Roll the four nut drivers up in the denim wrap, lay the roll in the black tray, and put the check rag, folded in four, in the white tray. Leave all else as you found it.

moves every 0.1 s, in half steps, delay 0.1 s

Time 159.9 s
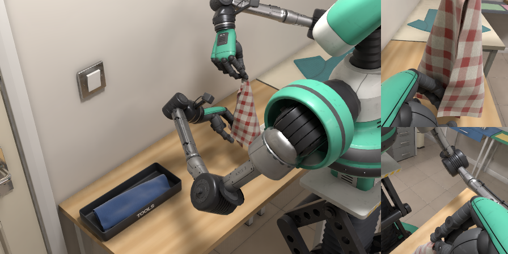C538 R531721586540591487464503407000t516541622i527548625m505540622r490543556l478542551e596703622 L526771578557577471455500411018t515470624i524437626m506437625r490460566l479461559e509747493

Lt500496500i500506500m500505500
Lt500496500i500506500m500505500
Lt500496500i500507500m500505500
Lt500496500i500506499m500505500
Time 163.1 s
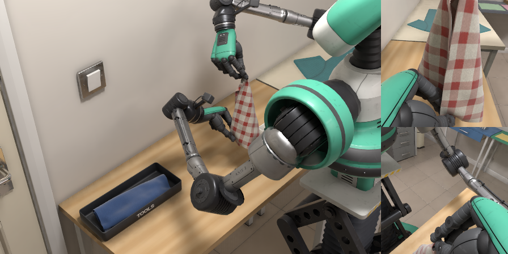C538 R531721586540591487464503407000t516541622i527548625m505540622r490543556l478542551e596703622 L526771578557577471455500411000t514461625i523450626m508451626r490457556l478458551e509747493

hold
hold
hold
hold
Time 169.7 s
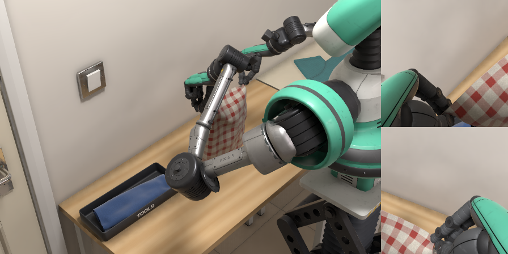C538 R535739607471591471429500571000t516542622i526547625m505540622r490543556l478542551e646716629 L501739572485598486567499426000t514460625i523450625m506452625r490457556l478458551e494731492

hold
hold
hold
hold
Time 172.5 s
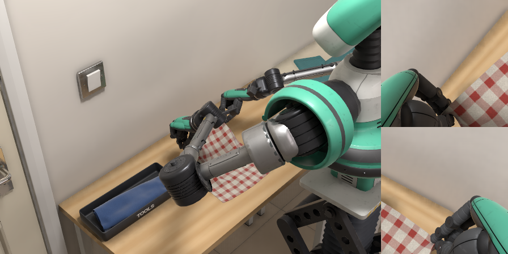C538 R521786621467593484422483561000t516542622i526547625m505541622r490543556l478542551e641732621 L487786586480598498558511419000t514460625i522451625m506452625r490457556l478458551e491726484

R466538533510496507500 L466538535510504505500
R466538533512496507500 L464538535510504505500
R466540533512498505500 L464540533509504504500
R466538533510498505500 L468538532509504504500
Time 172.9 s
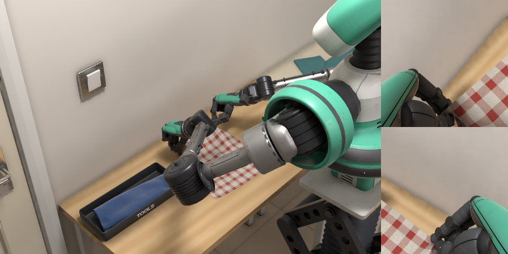C538 R514795628464593490422475557000t516542622i526547625m505541622r490543556l478542551e634736619 L479795593477597505555517419000t514460625i522451625m506452625r490457556l478458551e493729488

R471532529508498506500 L471532529509504504500
R478524523507498504500 L478524523507502504500
R487512512 L487512514
hold
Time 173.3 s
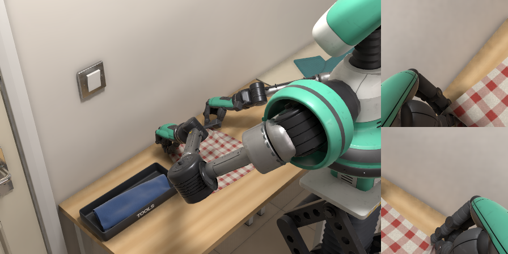C538 R508801633461592494421470554000t516542622i526547625m505541622r490543556l478542551e627739616 L474801599475596510553522418000t514460625i522451625m506452625r490457556l478458551e496732492

hold
R500498500
L500500500
Rt501512495i495493497m500499498r500500501 Lt503481493i499509497m499506496r500500501l500500501
Rt500500499i497502500m501511502r500499504l501499503 Lt502494497i501498500m500495499r500501504l500500503
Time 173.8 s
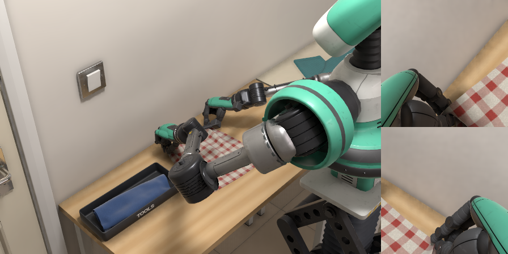C538 R508801633461592494421470554000t516542622i526547625m505541622r490543556l478542551e626739615 L474801599474596510553523419000t514460625i522451625m506452625r490457556l478458551e496733493

Rt499487502i498516501m501519503r500498508l501498507 Lt501509499i501487501m500485500r500502508l501502506
Rt499482503i499515500m501525504r500499505l500498505 Lt501515499i500481500m500481500r500501506l501502505
Rt498483503i500517500m501518502 Lt501517500i500483499m500483501l500501503
Rm500510501r500500502l500500502 Lt500510500i500491499m500492500r500500502l500500502
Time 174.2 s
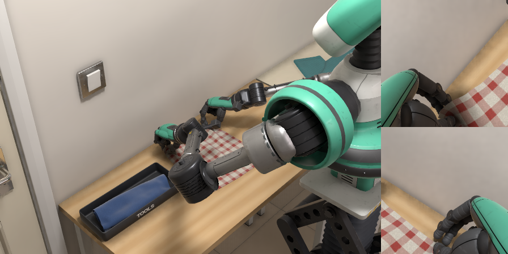C538 R508801633461592494421470554011t516533623i524559625m507558625r490541562l479540557e626739615 L474801599474596510553523419012t515466624i524440626m506439625r490459563l479460556e496733493

Rt500497500i500506500 Lt500503500i500497500m500498500r500500502
Rr500500502 Ll500500502
Rr500500502l500500501 Lr500500502
Lr500501501l500501501
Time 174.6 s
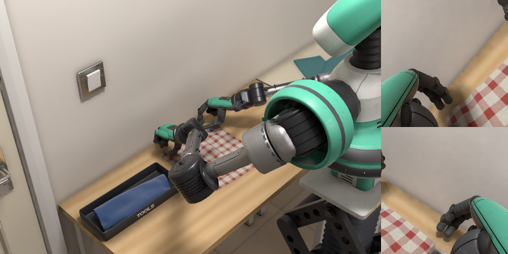C538 R508801633461592494421470554029t515525624i524569625m507568626r490541565l478540559e626739615 L474801599474596510553523419029t515475624i524431625m506431625r490459565l478460559e496733493

R502488501 L499488498r500501501
R505468503r500499501e511484516 L499468496e487482491
R510446499502498499500t500497500i500503500m500504499e520470526 L501448489500504500500t500503500i500497500m500497500e480472481
R523434491503494495500 L508436479498508499500e476464467
R540440474505484490500m500503500 L524440460496516493500
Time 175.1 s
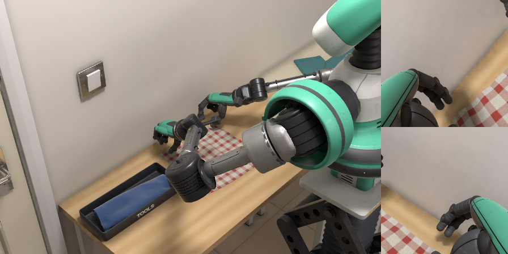C538 R509795634461592495421470554030t515524624i524570625m507569625r490540566l478539559e628736618 L473795598474596511552523418030t515476624i524430625m506431625r490460566l478461559e494730491

R560458454508474483500 L543456440493524490500
R572474440508470479500 L558472425490532488500
R577482436508468477500 L563480422488536487500
R577484436508466477500 L564484419487536485500
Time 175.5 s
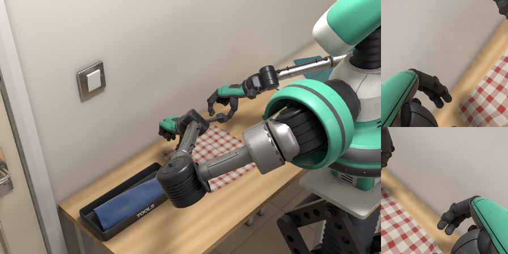C538 R520786625471596495411476540035t515522624i524572625m507572625r490540566l478539559e638726625 L482786587481598510540517410035t515478624i524428625m506428625r490460566l478461559e489722478

R577486436510466476500 L565488421487536485500
R575486437510466476500 L563488422489534484500
R573488437508468479500 L561488424490534486500
R564488446507472481500e523468508 L552490435490530488500
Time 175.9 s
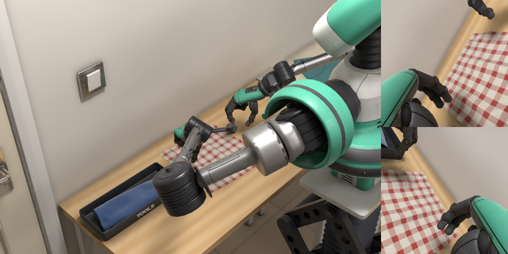C538 R536783612488599497402489516035t515522624i524572625m507572625r490540566l478539559e647718628 L495783571493600505517506402035t515478624i524428625m506428625r490460566l478461559e489713463

R549492459504478484500 L541494453493522490500
R530496475503486489500 L523496472496512493500
L511498488497506497500
hold
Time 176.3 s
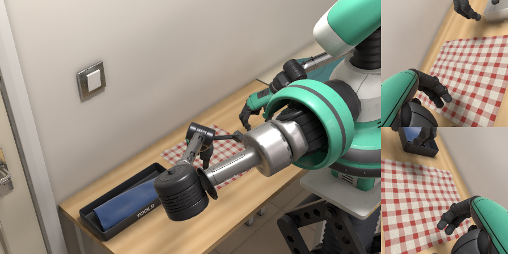C538 R547781603499600500400499501035t515522624i524572625m507572625r490540566l478539559e650713629 L504781560499600501501501400035t515478624i524428625m506428625r490460566l478461559e490707456

hold
hold
R493502504500508500500t500494500i500505500m500505500 L493504506500490500500t500506500i500494500m500494500
R486508508500518500500i500506500m500506500 L487508514500478500500e496510516
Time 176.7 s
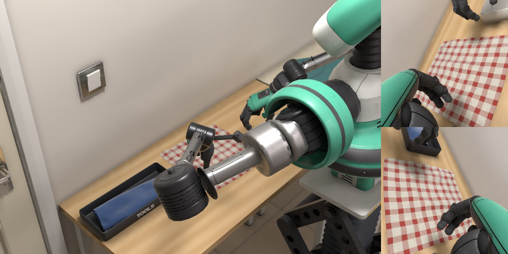C538 R547781603499600501400499500035t515522624i524572625m507572625r490540566l478539559e650713629 L504781560500600501500501400035t515478624i524428625m506428625r490460566l478461559e490707456

R481512512498526501500 L483514521499470498500e494514523
R477516515500530500500 L482514524500466500500
R475516515500532500500 L480514524500464500500
R477516515500532500500 L480514524500464500500
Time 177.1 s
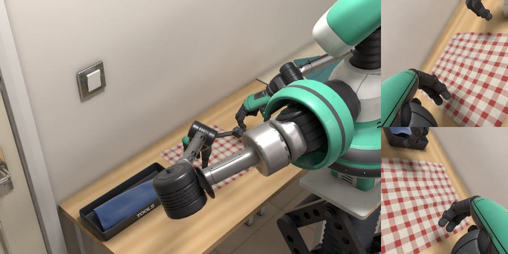C538 R543783606499600500401499517046t515516624i524578625m507578625r490540566l478539559e647717628 L501784563500600500520500402046t515484624i524422625m506422625r490460566l478461559e489710460

R475514515500534500500 L482514524500464500500
R475514514500534500500 L482514524501464502500
R475516515500532500500 L482514524500464500500
R474518518502530499500e462518492 L481516526500464500500
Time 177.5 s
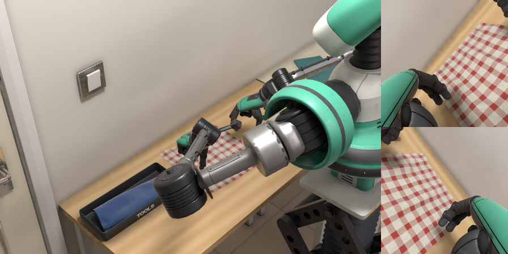C538 R538787609499600499408500540047t515516624i524578625m507578625r490540566l478539559e641722627 L497787569501600500545500410047t515484624i524422625m506422625r490460566l478461559e489716466

R468530520502526499500 L478522531498466501500
R465542523500520500500 L473534535498470501500
R470550519500512500500 L472548533500482500500
R481550512 L477556528501494502500e508524535
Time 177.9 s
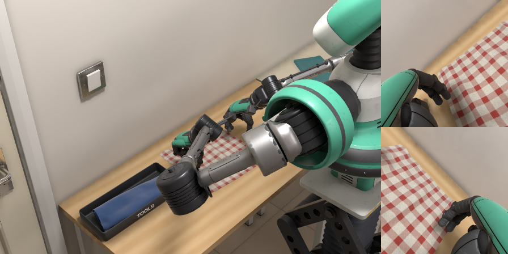C538 R532793613500600499418500557047t515516624i524578625m507578625r490540566l478539559e633727624 L492792575501600500565499424047t515484624i524422625m506422625r490460566l478461559e490723475

R491544505 L488550516e507516523
R499532502 L496536507
R502524499 L502530499
R502520499 L501524498
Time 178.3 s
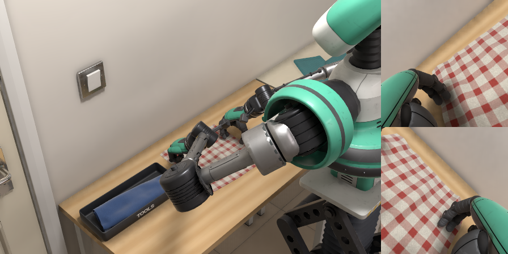C538 R529802615500600500419500558047t515516624i524578625m507578625r490540566l478539559e629731622 L489802579501600500567499426047t515484624i524422625m506422625r490460566l478461559e492727480

R501514498 L500514500
L500510500
R502514499 Lm500500501
Lt500499501
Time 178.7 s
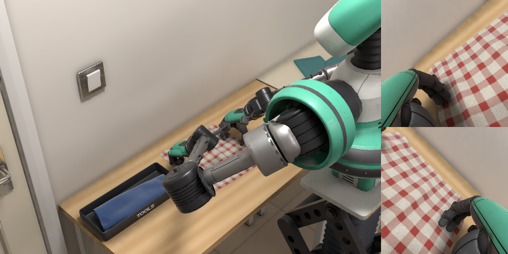C538 R529803615499600500419499558047t514516624i524578625m506578625r490540566l478539559e629731621 L489804579500600500567500426047t515485624i524422625m506423625r490460566l478461559e492728481

Rt502500501 Lm500499501
hold
Rt501504500i500497500m500498500 Lt501497500i500503500m500502500
Rt501505500i500495500m500496500 Lt501494500i500505500m500505500
Li500505500
Ri500495500m500496500 Li500505500m500505500
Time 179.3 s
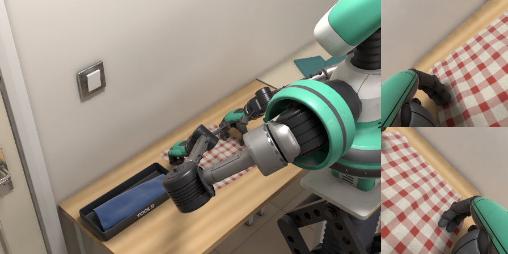C538 R529803615500600500419500558044t514516624i524576625m506576625r490540566l478539559e629731621 L489804579500600500567500426044t514484625i524425625m506425625r490460566l478461559e492728481

Rt501505500i500495500m500496500 Li500505500m500504500
Rm500496500 Lt501494500i500505500m500504500
Rt502500500i500495500m500496501 Li500505500m500504500
Ri500495500m500496501 Lt501493499i500505500m500504500
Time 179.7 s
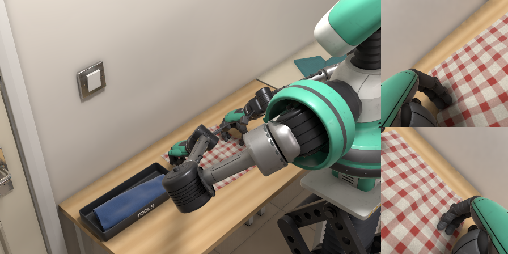C538 R529803615500600500419500558038t513517624i524570625m506571625r490540566l478539559e629731621 L489804579500600500567500426037t514483625i524431625m506430625r490460566l478461559e492728481

Ri500495500m500496500 Lt501498499i500505500m500504500
Ri500495500m500495500 Li500505500m500504501
Ri500495500m500496500 Li500505500m500504500
Ri500495500m500496500 Li500506500m500505500
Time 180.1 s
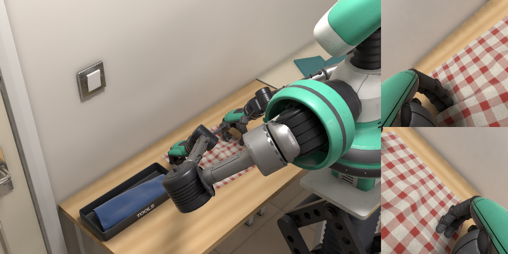C538 R529803615499600500419499558035t514515624i524565625m506566625r490540566l478539559e629731621 L489804579500600500567500426029t515480624i524436625m506435625r490460566l478461559e492728481

Ri500495500m500496500 Li500506500m500505500
Ri500495500m500496500 Li500506500m500504500
Ri500495500m500496500 Li500506499m500505500
Ri500495500m500496500 Li499506499m500505500
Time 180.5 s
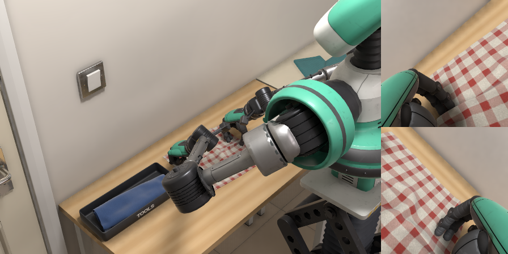C538 R529803615499600500419499558030t514515624i524559625m506561625r490540566l478539559e629731621 L489804579500600501567501426023t515480624i524442626m506441625r490460566l478461559e492728481

Ri500495500m500496500 Li499505500m500504500
Ri500495500m500496500 Li500504501m500504501
Ri500495500m500496500 Li500504500m500504501
Ri500495499m500496500 Li500505499m500504500
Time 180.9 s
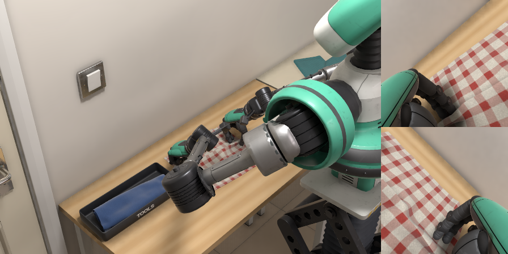C538 R529803615499600500419499558024t514516624i524553625m506556625r490540566l478539559e629731621 L489804579500600501567501426017t515480624i524449626m506447625r490460566l478461559e492728481

Ri500495499m500496500 Lm500504500
Rm500496500 Lt500492499i499502499m500501499l501500500
Rm500496500 Lt501483498i498505498m500504498r500500497l501500498
Rm500496501 Lt502475494i497508496m499507495
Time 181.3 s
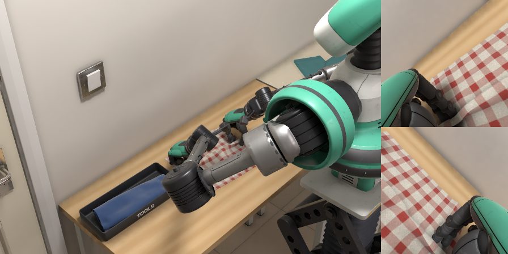C538 R529803615500600500419500558018t514516624i524548625m506551625r490540566l478539559e629731621 L489804579500600500567500426010t515479624i523454624m506453624r490460566l478461559e492728481

Rt501509500i499498499m499500500 Lt502478494i497509496m499508496r500500497l501500497
Rt502519498i498494498m499497498r500500498l501500499 Lt502481494m499509496r500500497
Rt503528494i496491496m499493495r500500497l501500497 Lr500500497l501499498
Rt504527493i497492496m499492495r500500497 Li498509496r500500497l500500498
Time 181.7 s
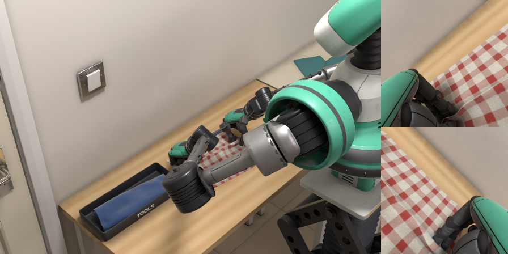C538 R529803614500600499419500558011t513520624i523544624m506547624r490540566l478539559e629731621 L489804579500600500567500426000t515469623i521456624m505455623r490460563l479461556e492728481

Rt503520494m499492497r500500497 Lt502480494m498509496r500500497l500500498
Rr500500497l501501498 Ll500500498
Rr500500497l501501498 Lt502479494r500499497l500499498
Rt502520494i496494497r500500497l500500498 Lm498508495l500499498
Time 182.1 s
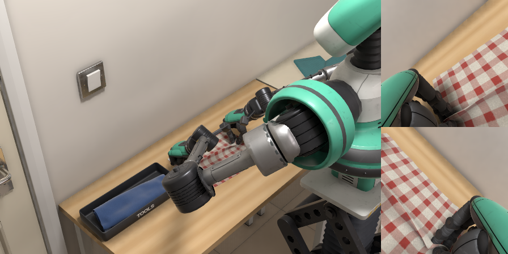C538 R529803615500600500419500558000t515530623i524543623m506543623r490540562l479540556e629731621 L489804579500600500567500426000t515469623i521456624m507456624r490460559l479460554e492728481

Rr500500497l500500498
R501510502l500500498 L499506498t502479493r500499499l500499499
R501496502r500501498l500501498 L499492498
R501476504i498492496 L499474498r499499499l500499499
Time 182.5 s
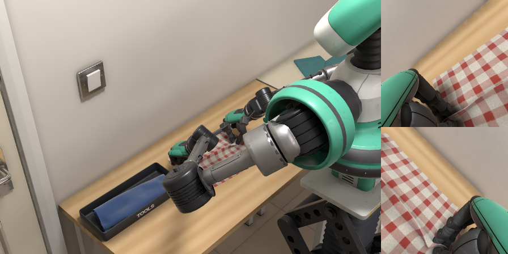C538 R529803614500600500419500558000t515531623i522544623m507543623r490540559l479540553e629731621 L489804579500600500567500426000t515469623i521455624m505456624r490459557l479459552e492728481

R499452504m498493496r500501499l500501499 L498452501500498500500r499499499
R497434505500498500500r500501499l500501499e503470518 L498438501
R493432506t502520494e497468520 L495432506500498500500r500498499
R487434514500496500500i496493497r499501499 L493434510
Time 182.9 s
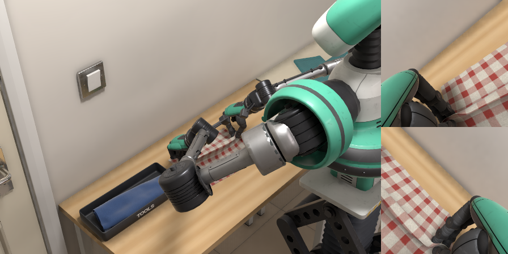C538 R529795615500600500419500558000t516532623i524544623m506543623r490541557l478542551e630728624 L489796579500600500568500426000t515469623i521455624m505456624r490458556l478458551e491725479

R479440521500496500500r499501499 L485438515500498500500r500499500
R473440529500496500500t501520493 L481440520500496500500e488476516
R472446531500496500500i498491496r500502499 L476444526
R472450531500496500500 L476448526499496498500
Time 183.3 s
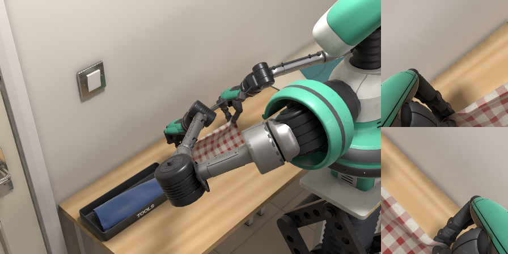C538 R525782619500600500417500556000t516532624i521545624m506543623r490542556l478542551e629723627 L486782582500600500569500428000t515469623i521455624m505456624r490457556l478458551e489721480

R476460526500496500500 L479458521
R482470518 L486470517500496500500
R490484509i499490496 L492484509
hold
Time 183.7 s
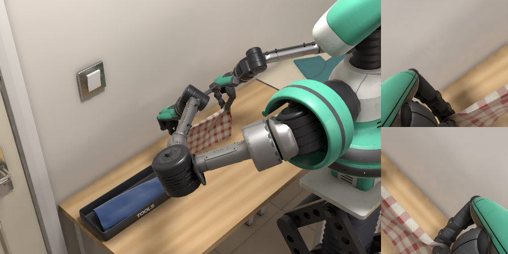C538 R520774625500600500416500554000t516532624i520545624m506543623r490543556l478542551e625719628 L482774586501600500571500430000t515469623i521455624m505456624r490457556l478458551e487718484

hold
hold
hold
hold
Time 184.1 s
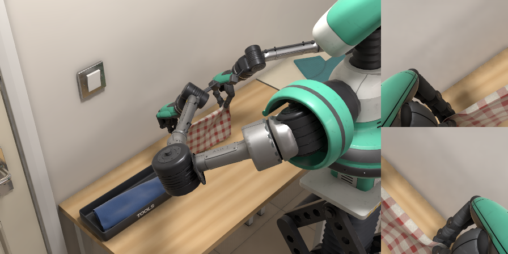C538 R520773625500600500416500554000t516532624i522545624m506543623r490543556l478542551e625719628 L482773587501600500571500430000t515469623i521455624m505456624r490457556l478458551e487718484

hold
hold
hold
hold
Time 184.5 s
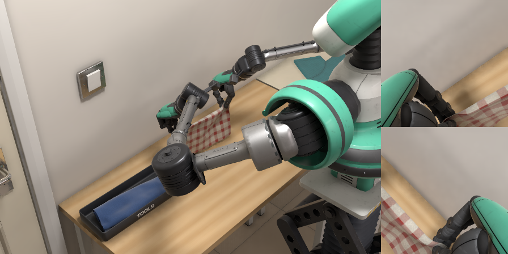C538 R520773625500600500416500554000t516532624i522545624m506543623r490543556l478542551e625719628 L482773587501600500571500430000t515469623i521455624m505456624r490457556l478458551e487718484

hold
hold
hold
hold
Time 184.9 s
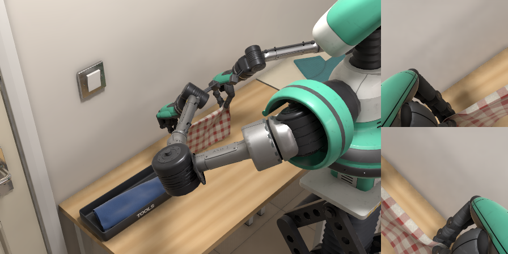C538 R520773625500600500416500554000t516532624i522545624m506543623r490543556l478542551e625719628 L482773587501600500571500430000t515469623i521455624m505456624r490457556l478458551e487718484

hold
hold
hold
hold
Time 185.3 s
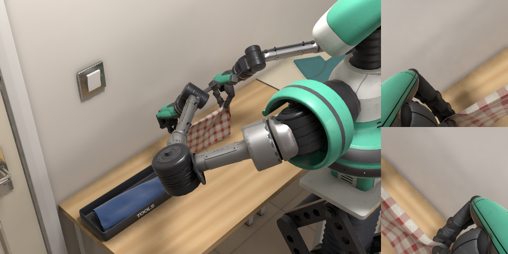C538 R520773625500600500416500554000t516532624i522545624m506543623r490543556l478542551e625719628 L482773587501600500571500430000t515469623i521455624m505456624r490457556l478458551e487718484

hold
R507518494499500498500 L507518494
R513538488 L513538488498500499500
R523550479496500495500 L523550479494500495500
R529550471494500493500e513510496 L529550471494500493500
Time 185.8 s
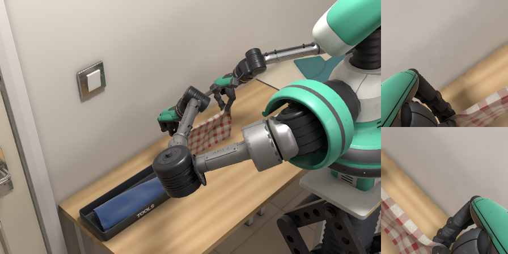C538 R521777624501600499416501554000t516532624i522545624m506543623r490543556l478542551e626720627 L483777586501600500571499430000t515469623i521455624m505456624r490457556l478458551e488719484

R534548465491500492500 L534548465493500491500
R536546465491500492500 L536546465491500492500
R538542466491500492500 L536542465491500492500
R534536467494500493500 L532536468494500493500
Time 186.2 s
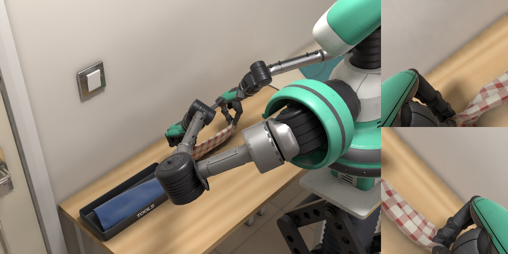C538 R528787617506600494416508554000t516532624i522545624m506543623r490543556l478542551e628723626 L490787579506600494571492430000t515469623i521455624m505456624r490457556l478458551e489722481

R532532468494500493500 L532534468494500493500
R532532468494500493500 L532532468494500493500e501502489
R531532470494500495500 L531532470494500495500
R528532473494500495500 L526530474495500497500
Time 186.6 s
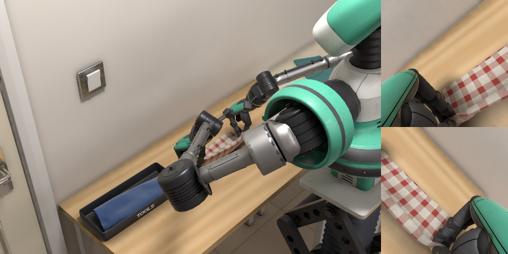C538 R535794610510599490416514553000t516532624i522545624m506543623r490543556l478542551e632726625 L497795572511599490571485431000t515469623i521455624m505456624r490457556l478458551e490724478

R521530479 L521530479
R516526485 L516526485
R508516491 L508516491499500498500
L503506497
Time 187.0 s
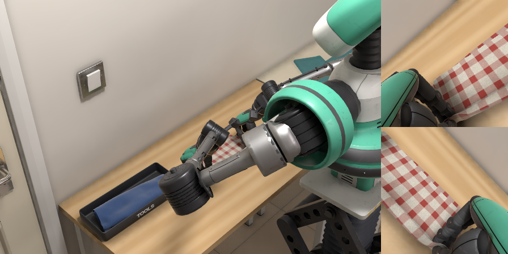C538 R540801606512598487417517553000t516532624i522545624m506543623r490543556l478542551e634729624 L502801567512599488570483431000t515469623i521455624m505456624r490457556l478458551e491725476

hold
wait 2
Rt501517494i498493497m499495497r500500501 Lt502481494i500507497m500506496l500500501
Rt500508497i502506501m500507500r500498504l501499503 Lt501490497i502496500m501495499r500502504l501502502
Rt499496500i502516502m501521503r500497508l501497505 Lt500502500i502484502m501482501r500504505l501502504
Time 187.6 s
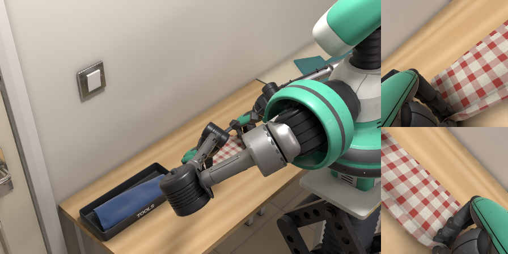C538 R540801605512598487417517553000t516532624i522545624m506543624r490543556l478542551e634729623 L502802567513598488570482431000t515469623i521455624m506455624r490457556l478458551e491726476

Rt499491501i502524501m501524502r500498505l501498507 Lt499508501i502478502m500479502r500502508l501502507
Rt499488502i501520499m499519501 Lt499511502i501478500m500482501r500501506
Rt500493501i500512499r500500502l500500504 Lt500507501i500487499m500489500r500500504
Ri500504500m499503500l500500502 Lm500495500r500500502l500500502
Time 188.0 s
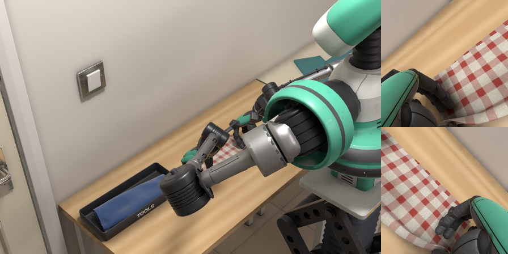C538 R540801605512598487417517553025t515526624i524566625m507567625r490540562l479539558e634729623 L502802567513598488570482431024t515474624i524435626m506435626r490460564l479461558e491726476

R502500499r500500502 Li500499500
Rr500500502
hold
R500492500 L502490499500502500500
